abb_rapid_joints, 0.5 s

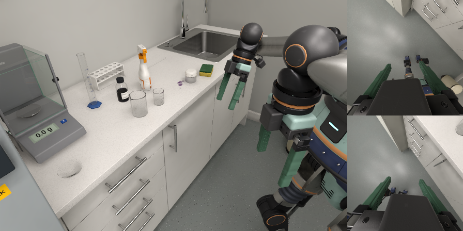R joints 49 62 -32 136 -100 97 -123, 373 -217 298, 34 21 -92, 12 -98 -18, 80. L joints 111 36 -86 99 -70 103 -114, 411 145 392, 0 0 -100, 0 -100 0, 80. Torso joints 391. Camera 642 429 749, -11 -79 -60, -99 15 -3
T_ROB_R: MoveAbsJ [49.5,62.2,-31.6,136.4,-100.4,96.9,-123.5], vmax, fine, tool0;
T_ROB_R: g_MoveTo 80.0;
T_ROB_L: MoveAbsJ [111.2,36.3,-86.0,99.5,-70.0,102.9,-113.8], vmax, fine, tool0;
T_ROB_L: g_MoveTo 80.0;
Set_torso [390.9];

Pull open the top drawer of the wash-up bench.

T_ROB_R: MoveAbsJ [75.4,34.8,-73.7,125.3,-124.8,105.5,-109.1], vmax, fine, tool0;
T_ROB_R: g_MoveTo 28.3;
T_ROB_L: MoveAbsJ [111.3,36.9,-86.0,99.6,-70.0,103.3,-114.3], vmax, fine, tool0;
